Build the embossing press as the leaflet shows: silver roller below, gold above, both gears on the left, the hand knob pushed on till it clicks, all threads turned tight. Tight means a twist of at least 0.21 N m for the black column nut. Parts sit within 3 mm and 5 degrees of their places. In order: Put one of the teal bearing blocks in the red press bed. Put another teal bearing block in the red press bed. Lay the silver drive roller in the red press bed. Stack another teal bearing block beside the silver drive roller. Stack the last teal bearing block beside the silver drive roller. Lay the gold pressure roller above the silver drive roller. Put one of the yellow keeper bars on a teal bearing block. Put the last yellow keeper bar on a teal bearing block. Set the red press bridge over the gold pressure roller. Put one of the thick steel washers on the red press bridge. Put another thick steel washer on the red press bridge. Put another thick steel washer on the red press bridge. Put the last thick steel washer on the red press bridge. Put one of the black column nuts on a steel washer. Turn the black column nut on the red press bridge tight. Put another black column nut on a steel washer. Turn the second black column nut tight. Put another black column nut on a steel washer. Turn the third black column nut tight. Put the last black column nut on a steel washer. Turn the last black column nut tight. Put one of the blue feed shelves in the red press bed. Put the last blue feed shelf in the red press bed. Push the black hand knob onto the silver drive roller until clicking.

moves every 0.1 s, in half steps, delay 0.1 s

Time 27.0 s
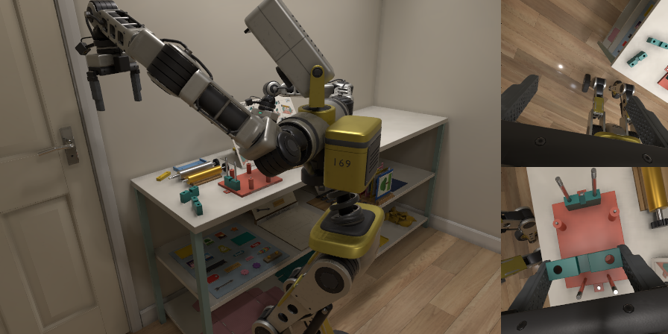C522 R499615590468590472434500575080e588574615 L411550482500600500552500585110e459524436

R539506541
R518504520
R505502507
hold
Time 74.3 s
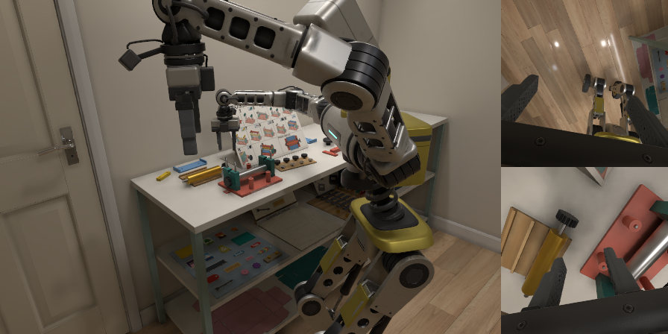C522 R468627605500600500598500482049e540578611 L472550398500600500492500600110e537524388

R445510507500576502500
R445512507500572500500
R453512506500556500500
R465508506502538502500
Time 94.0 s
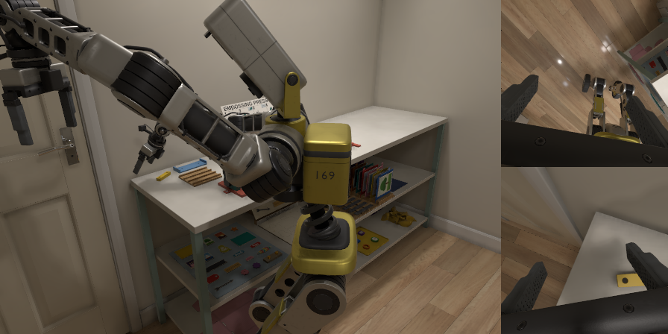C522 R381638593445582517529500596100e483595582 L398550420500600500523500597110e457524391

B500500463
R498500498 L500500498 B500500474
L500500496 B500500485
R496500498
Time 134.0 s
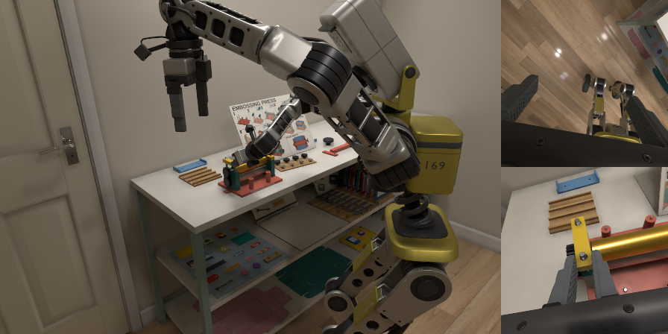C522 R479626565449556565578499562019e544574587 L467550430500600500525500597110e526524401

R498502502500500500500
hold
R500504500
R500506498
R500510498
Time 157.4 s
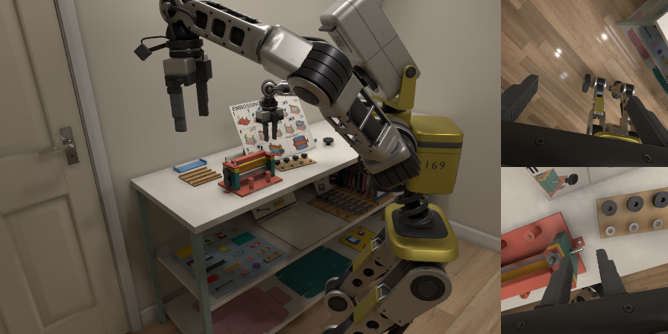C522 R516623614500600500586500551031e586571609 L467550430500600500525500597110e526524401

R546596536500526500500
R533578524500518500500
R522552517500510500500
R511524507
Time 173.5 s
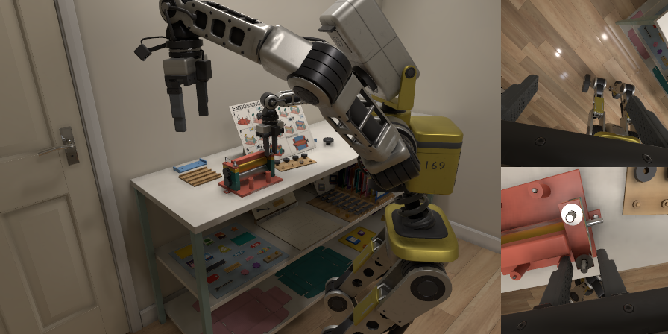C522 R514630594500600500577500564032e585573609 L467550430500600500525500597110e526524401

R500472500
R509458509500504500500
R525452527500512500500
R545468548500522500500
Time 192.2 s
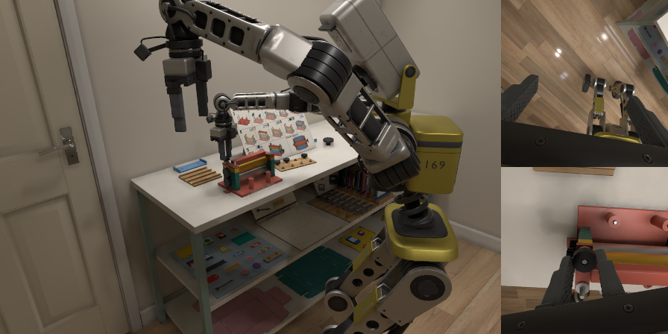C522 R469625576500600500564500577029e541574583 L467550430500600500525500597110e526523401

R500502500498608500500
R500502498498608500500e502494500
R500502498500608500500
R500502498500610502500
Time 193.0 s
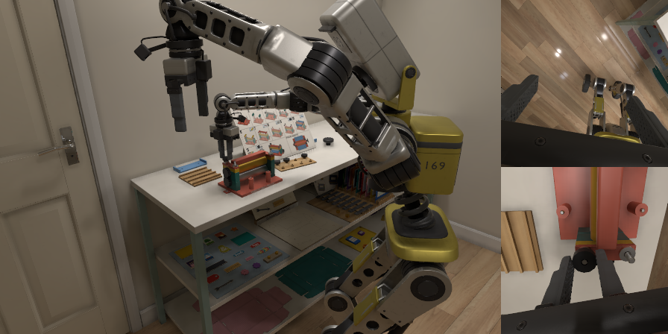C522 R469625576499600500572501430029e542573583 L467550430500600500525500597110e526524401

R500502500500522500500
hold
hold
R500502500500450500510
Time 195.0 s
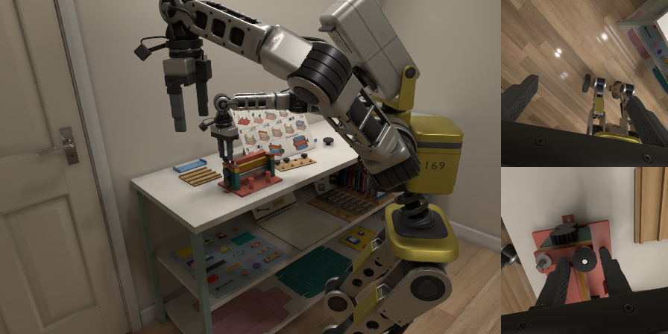C522 R469625576500600500423499564038e541574583 L467550430500600500525500597110e526524401

R500500500500384500500
R500500500500382500500
R500500500500382500500
R500500500502382500500
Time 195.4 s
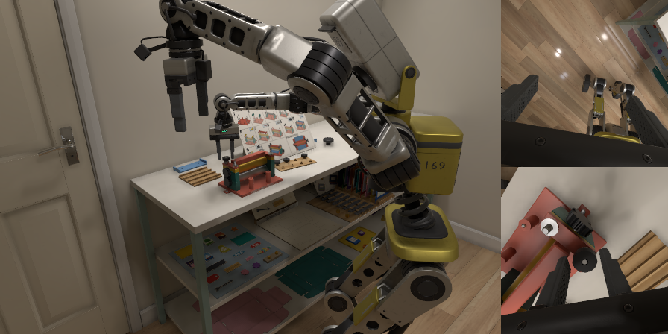C522 R469625576499600500402499481038e541574583 L467550430500600500525500597110e526524401

R500500500502384500500
R500500500500384498500
R500500500500398498479
R500500500500480500500
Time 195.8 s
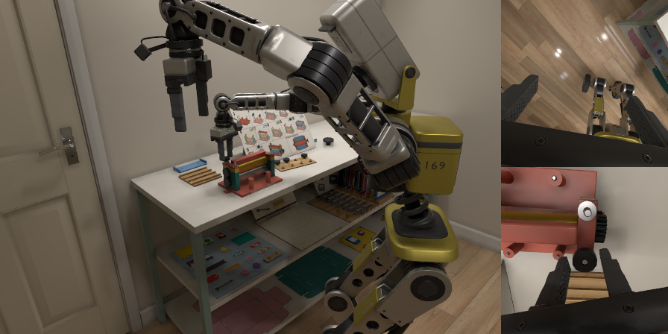C522 R469625576500600500444500417038e541574583 L467550430500600500525500597110e526524401

R500500500500570500500
R500500500500610500500
R500500500500616500500e502494500
R500500500500618500500
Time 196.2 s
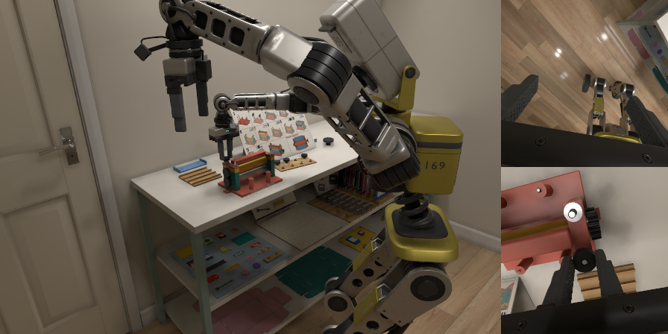C522 R469625576500600500417500445027e541574583 L467550430500600500525500597110e526524401

R500500500500618500500
R500500500500616500500
R500500500500616502500
R500500500500618502500
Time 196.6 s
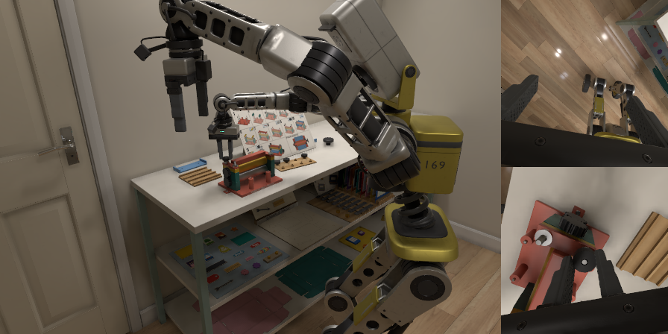C522 R469625576500600500405500530027e541573583 L467550430500600500525500597110e526524401

R500500500500618500500
R500500500500616500500
R500500500500616502500
R500500500500616502500
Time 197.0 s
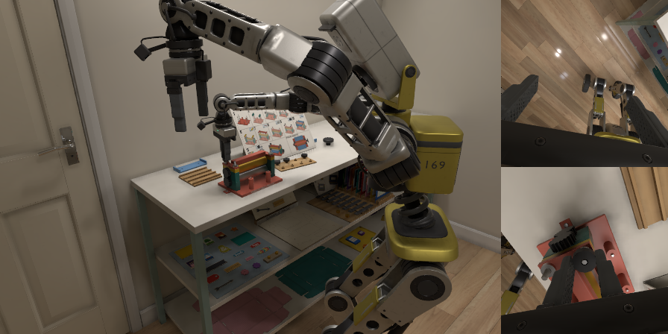C522 R469625576500600500454500589027e541574583 L467550430500600500525500597110e526524401

R500500500500616500500
R500500500500618500500
R500500500500618500500
R500500500500616500500e504494500
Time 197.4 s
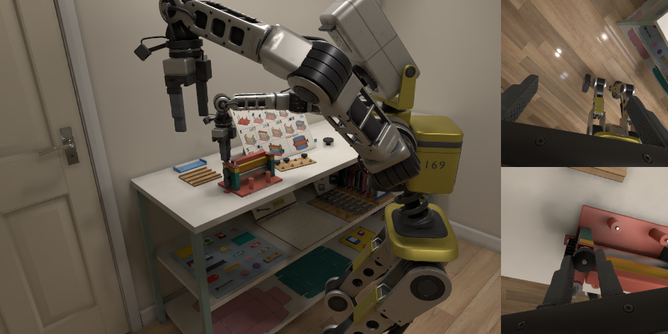C522 R469625576500600500550500587027e541574583 L467550430500600500525500597110e526524401

R500500500500616500500
R500500500500618500500
R500500500500618500500
R500500500500616502500
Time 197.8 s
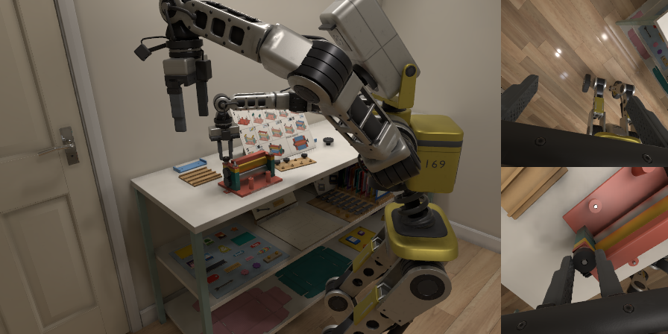C522 R469625576500600501599500516027e541573583 L467550430500600500525500597110e526523400

R500500500500616502500
R500500500500616502500
R500500500500608502500
R500500500500568502500
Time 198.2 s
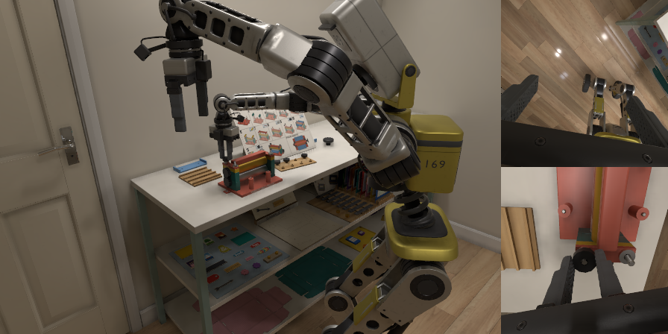C522 R469626576500600501575500434027e541573583 L467550430500600500525500597110e526523400

R500500500500524500500
hold
hold
R500500500500450500511
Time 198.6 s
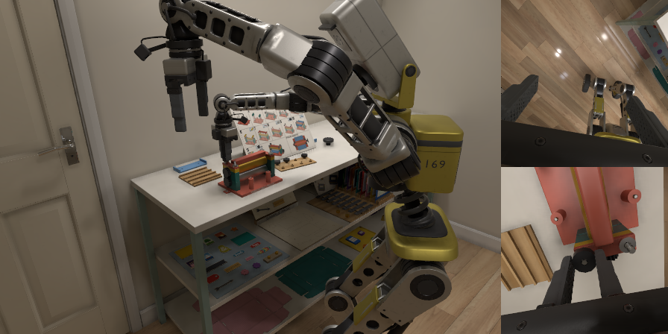C522 R469626576500600501561500421027e541573583 L467550430500600500525500597110e526523400

R500500500500400500500
R500500500500384500500
R500500500500384500500
R500500500500382500500
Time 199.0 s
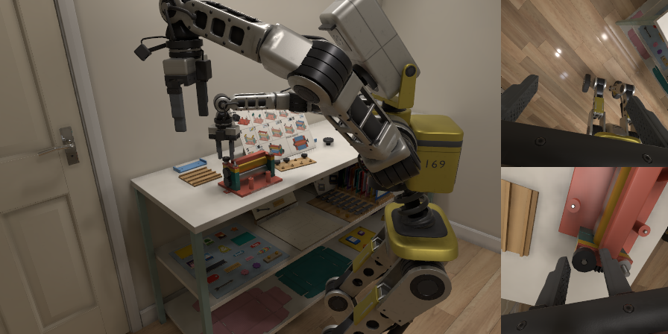C522 R469626576500600500595500468038e541574583 L467550430500600500525500597110e526523400

R500500500500382500500
R500500500500382500500
R500500500500382500500
R500500500502384500500
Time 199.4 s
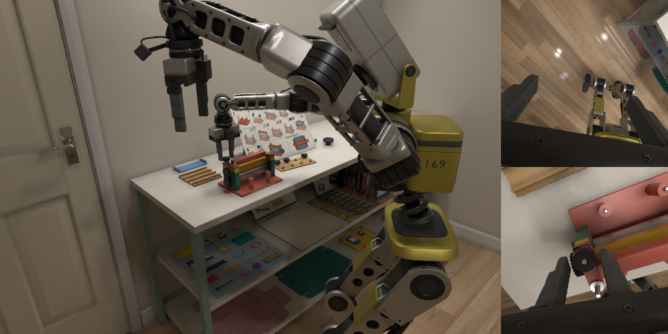C522 R469626576500600500584500554038e541574583 L467550430500600500525500597110e526523400

R500500500502384500500
R500500500500382500500
R500500500500382500500
R500500500500384500500
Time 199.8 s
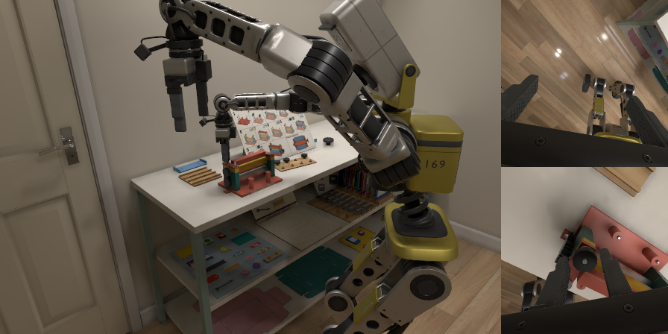C522 R469626576500600500499500600038e541574583 L467550430500600500525500597110e526523400

R500500502500384500500
R500500500500382500500
R500500500500382500500
R500500500502382500500
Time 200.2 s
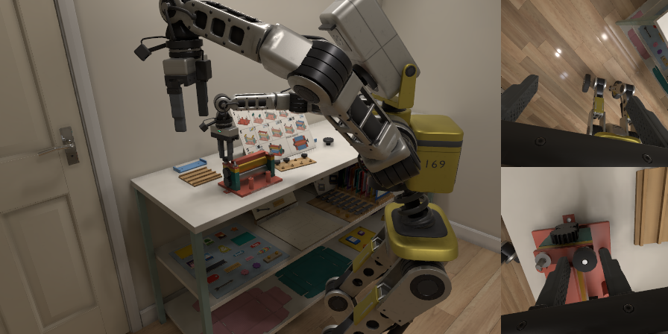C522 R469626576499600500421500562038e541574583 L467550430500600500525500597110e526523400

R500500500502382500500
R500500500500382498500
R500500500500384498500
R498500500500384500500
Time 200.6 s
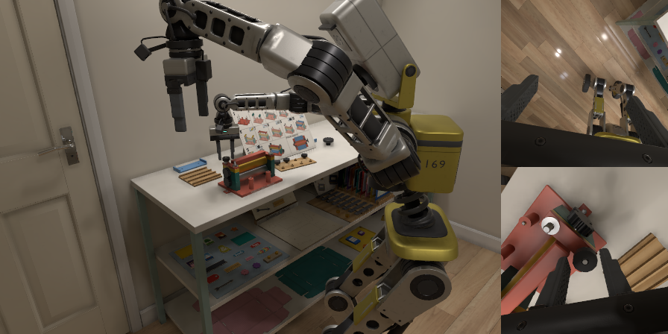C522 R469626576500600500403500477038e541574583 L467550430500600500525500597110e526523400

R500500500500382500500
R500500500500382500500
R500500500500398500479
R500500500500482500500
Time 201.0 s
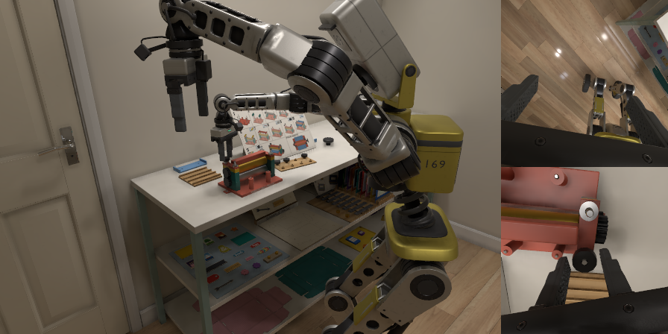C522 R469626576499600500456500410032e541574583 L467550430500600500525500597110e526523400

R500500500500572500500
R500500500500610500500
R500500500500616500500
R500500500500618500500
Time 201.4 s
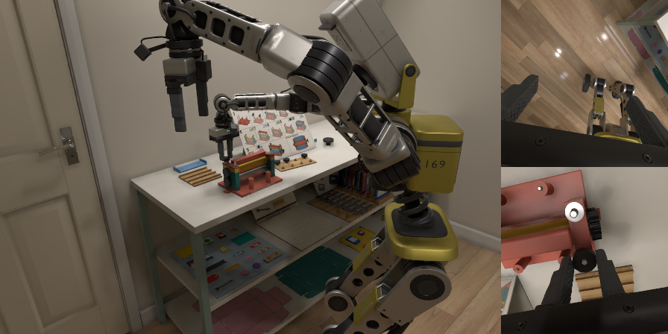C522 R469626576500600500418500442029e541574583 L467550430500600500525500597110e526523400

R500500500500618500500e498494498
R500500500500618500500
R500500500500618500500
R500500500500618500500
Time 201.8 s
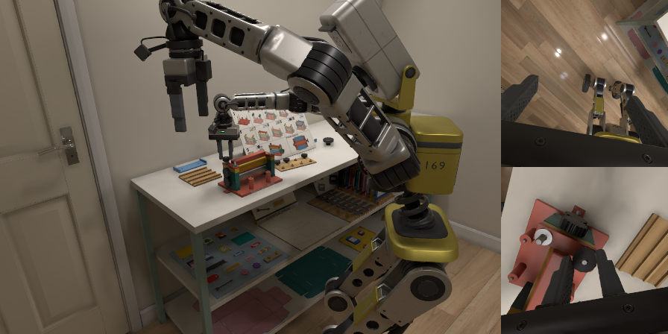C522 R469626576500600501404500528029e541574583 L467550430500600500525500597110e526524401

R500500500500618502500
R500500500500618502500
R500500500500616502500
R500500500500616500500
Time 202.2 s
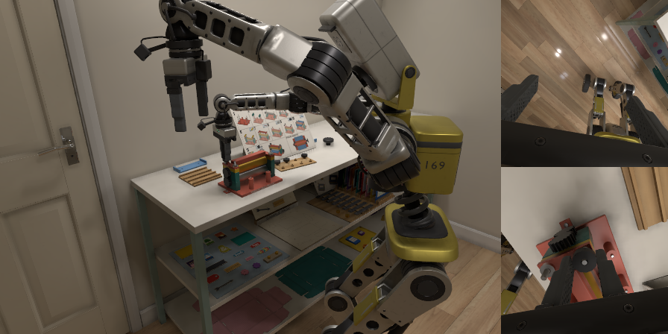C522 R469626576500600500452500588029e541574583 L467550430500600500525500597110e526524401

R500500500500618500500
R500500500500618500500
R500500500500618500500
R500500500500618502500
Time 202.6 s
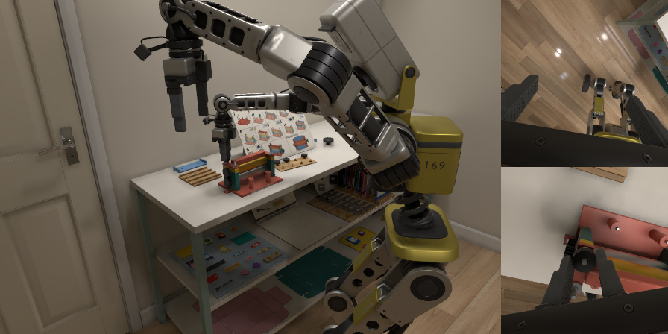C522 R469626576500600500548500588029e541574583 L467550430500600500525500597110e526524401

R500500500500618502500
R500500500500618502500e504492502
R500500500498618502500
R500500500498616502500
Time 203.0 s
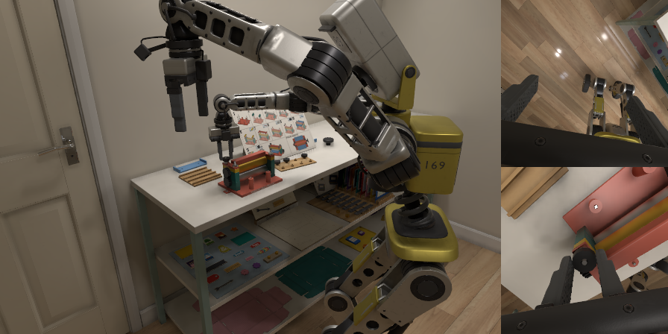C522 R469626576500600501599500517029e541573583 L467550430500600500525500597110e526524401

R500500500500616502500
R500500500500618502500
R500500500500610502500
R500500500500568500500
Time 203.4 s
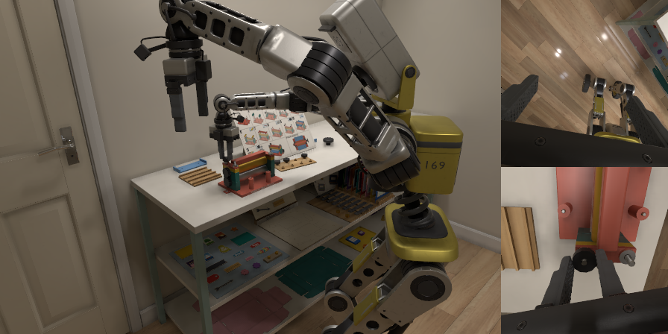C522 R469626576500600500575500434029e541573583 L467550430500600500525500597110e526524401

R500500500500524500500
hold
hold
R500500500500450500510
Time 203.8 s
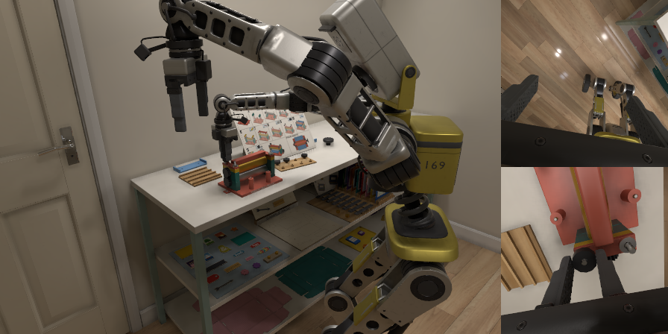C522 R469626576500600500561500420029e541573583 L467550430500600500525500597110e526524401

R500500500500400500500
R500500500502384500500
R500500500502382500500
R500500500500382500500
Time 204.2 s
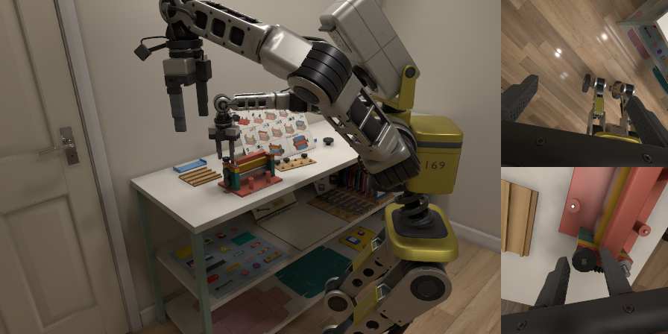C522 R469626576500600501598500479039e541573583 L467550430500600500525500597110e526524401

R500500500500384500500
R500500500500384500500
R500500500500382500500
R500500500500382500500
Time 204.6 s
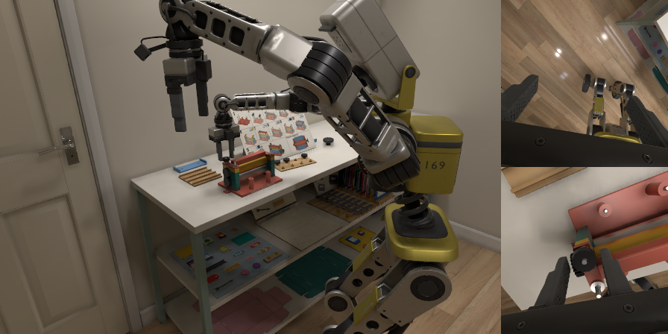C522 R469626576500600500578500563039e541573583 L467550430500600500525500597110e526524401

R500500500502382500500
R500500500502382500500
R500500500500382500500
R500500500500384500500
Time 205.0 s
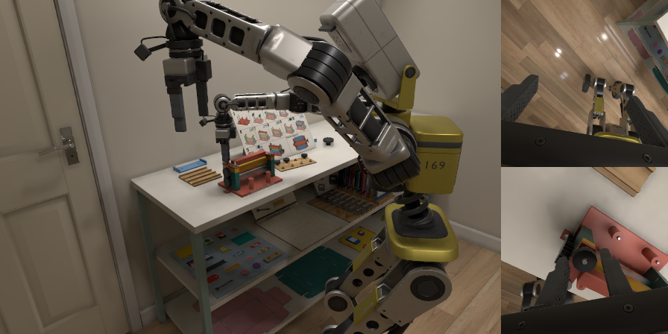C522 R469626576499600501499499600039e541574583 L467550430500600500525500597110e526524401

R500500500500384500500
R500500500500382498500
R500500500500382498500
R500500500500382500500
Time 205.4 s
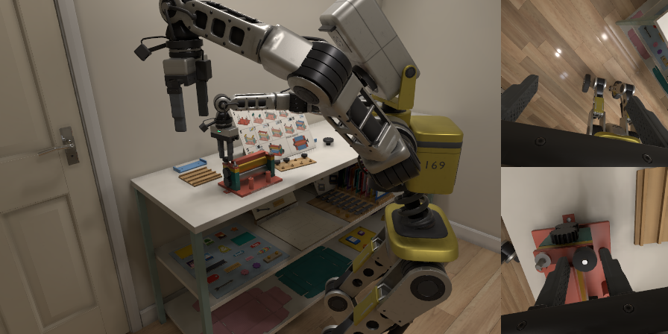C522 R469626576500600500421500562039e541574583 L467550430500600500525500597110e526524401

R500500500500382500500
R500500500500384500500
R498500500500384500500
R500500500500382500500
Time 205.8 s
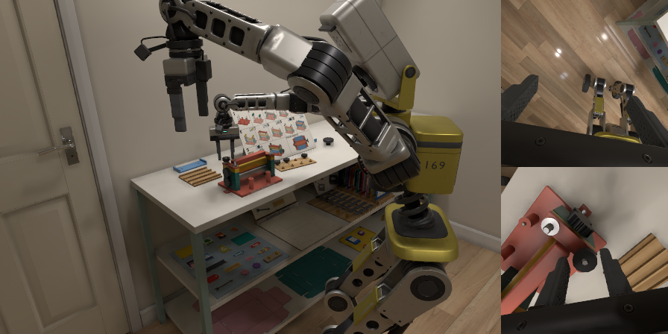C522 R469626576500600500403500478039e541574583 L467550430500600500525500597110e526524401

R500500500500382500500
R500500500502382500500
R500500500502400500478
R500500500500482500500
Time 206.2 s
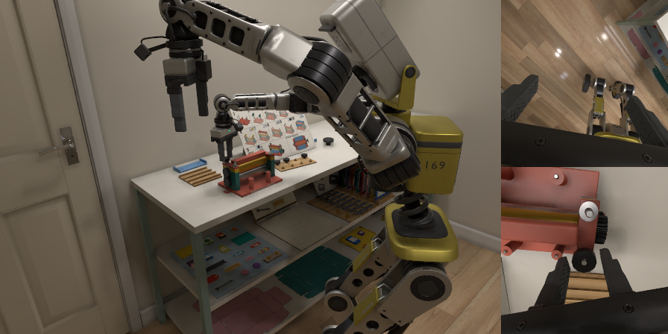C522 R469626576499600500456500410033e541574583 L467550430500600500525500597110e526524401

R500500500498570500500
R500500500498610500500
R500500500500618500500
R500500500500618500500e498492498
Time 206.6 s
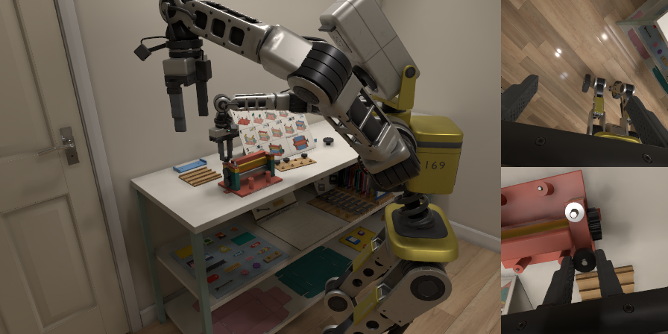C522 R469626576500600501418500442027e541574583 L467550430500600500525500597110e526524401

R500500500500618502500
R500500500500618502500
R500500500500618502500
R500500500500618502500
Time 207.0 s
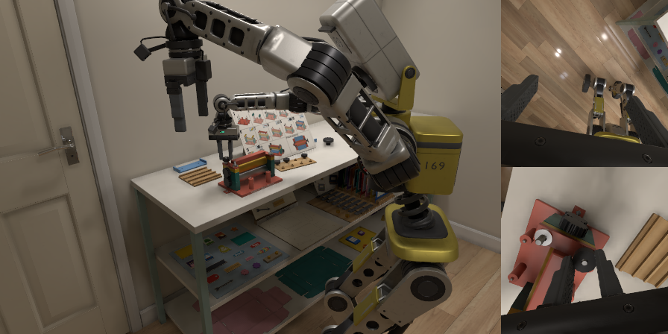C522 R469626576500600501404500528027e541573583 L467550430500600500525500597110e526524401

R500500500500616502500
R500500500500616502500
R500500500500618502500
R502500500500618502500
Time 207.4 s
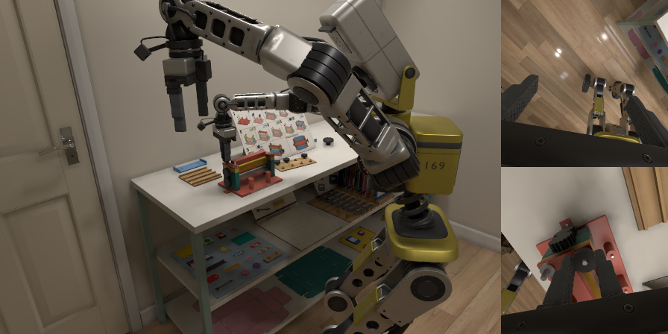C522 R469626576500600500452500587027e541573583 L467550430500600500525500597110e526524401

R502500500500618502500
R502500500500618500500
R502500500500618500500
R500500500500618500500
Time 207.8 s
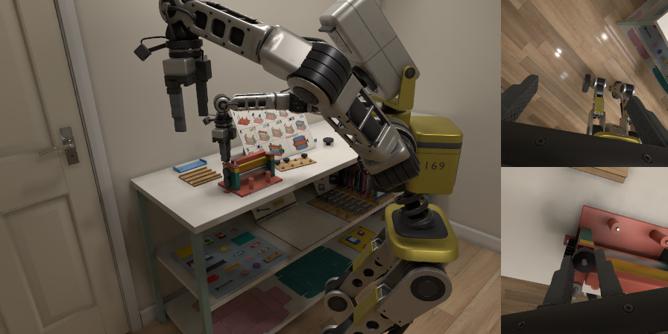C522 R469626576499600500549500587027e541574583 L467550430500600500525500597110e526524401

R500500500500618500500
R500500498500616500500
R500500498500616500500
R500500498498618502500
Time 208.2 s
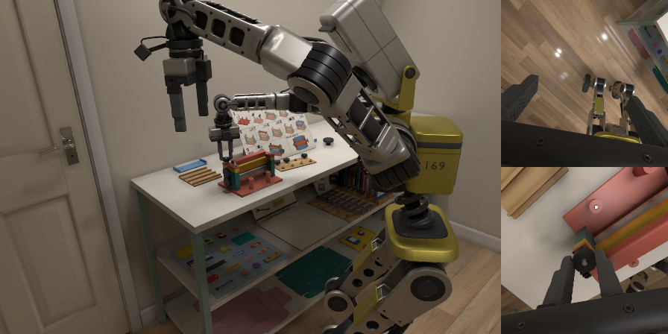C522 R469626576500600501599500517027e541574583 L467550430500600500525500597110e526524401

R500500498500618502500
R500500500500618502500
R500500500500610502500e504492502
R500500500500568502500
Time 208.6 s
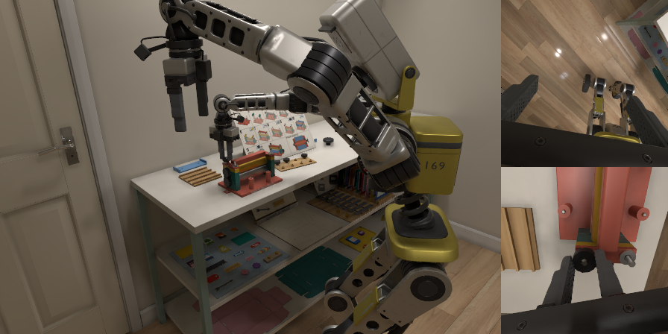C522 R469626576500600501575500434027e541574583 L467550430500600500525500597110e526524401

hold
hold
R500500500500500500500
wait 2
R500500500500454500511
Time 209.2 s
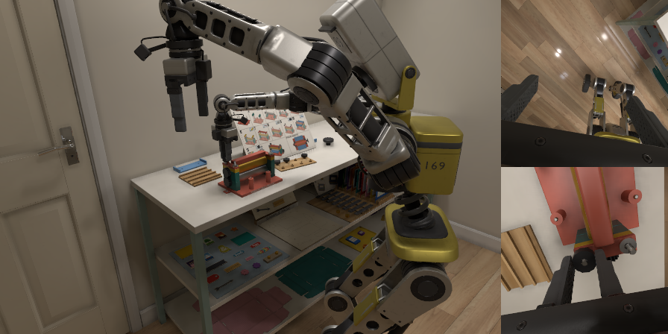C522 R469626576500600501561500421027e541573583 L467550430500600500525500597110e526524401

R500500500500408500500
R500500500500392500500
R500500500500390500500
R500500500500390500500
